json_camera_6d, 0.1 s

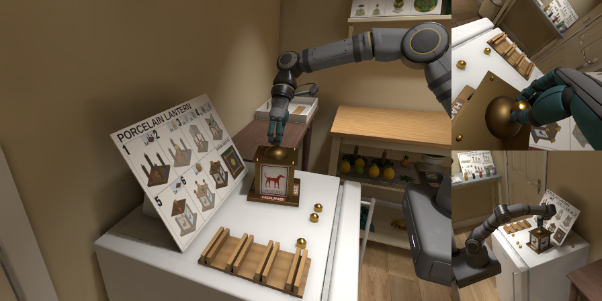R 146 -31 789, 1 92 39, -49 34 -80, 14, tips 14 25 106, 19 52 107, 2 53 108. Base. Camera 459, -3 -92 -40
{"arm": {"position": [0.146, -0.031, 0.789], "rotation": [0.872, 0.179, -0.456, -0.490, 0.345, -0.801], "gripper": 0.014, "thumb": [0.014, 0.025, 0.106], "index": [0.019, 0.052, 0.107], "middle": [0.002, 0.053, 0.108]}, "base": [0.000, 0.000, 0.000]}

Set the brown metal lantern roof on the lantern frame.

{"arm": {"position": [0.147, -0.029, 0.790], "rotation": [0.872, 0.180, -0.455, -0.490, 0.345, -0.801], "gripper": 0.000, "thumb": [0.014, 0.053, 0.096], "index": [0.017, 0.037, 0.102], "middle": [0.004, 0.039, 0.102]}, "base": [0.000, 0.000, 0.000]}
